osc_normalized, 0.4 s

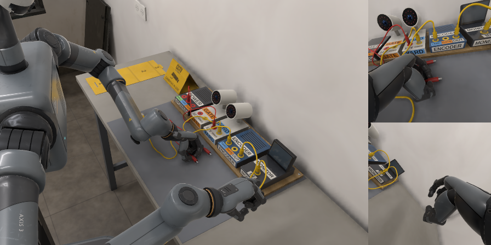R 559 -339 210, 57 -13 -81, 79 35 50, 13, tips 17 26 108, 26 66 109, 6 44 75, -13 40 67. L 524 43 0, 16 -39 -91, -85 -53 8, 1, tips 18 -31 108, 25 -54 110, 6 -44 75, -13 -40 67. Base. Camera 251 -788 927, 21 73 -65, 97 -26 1

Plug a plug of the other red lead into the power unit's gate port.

[0.000, 0.000, 0.000, 0.000, 0.000, 0.000, 0.73, 0.000, 0.000, 0.000, 0.000, 0.000, 0.000, 0.000, 0.000, 0.000, 0.000, 0.000, 0.000, 0.000, 0.000, 0.000, 0.000, 0.000, 0.000, 0.99, 0.012, -0.084, -0.046, -0.008, 0.070, -0.057, 0.000, -0.004, -0.026, 0.000, 0.000, -0.026, 0.000, 0.000, 0.000]
